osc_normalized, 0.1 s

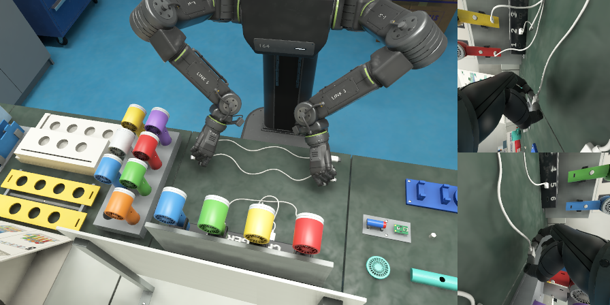R 509 -203 836, 12 -63 -76, 98 19 0, 5, tips 15 26 90, 19 50 92, 6 36 53, -8 34 48, -18 34 44. L 512 197 834, 12 63 -77, -98 19 0, 2, tips 15 -28 91, 16 -49 92, 5 -37 54, -8 -33 49, -18 -34 44. Base. Camera 1002 109 1701, -51 -21 -83, -24 97 -10

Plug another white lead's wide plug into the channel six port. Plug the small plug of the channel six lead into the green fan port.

[0.042, 0.034, 0.025, -0.001, 0.000, 0.116, 1.00, 0.002, 0.013, -0.005, 0.001, -0.011, -0.011, 0.000, 0.000, 0.000, -0.006, 0.005, -0.005, 0.000, 0.000, 0.000, 0.035, -0.054, 0.031, 0.001, 0.000, -0.100, 1.00, 0.002, -0.007, -0.004, 0.003, 0.006, -0.006, 0.000, -0.006, -0.005, 0.000, -0.003, -0.006, 0.000, 0.000, 0.000, 0.000, 0.000, 0.000]
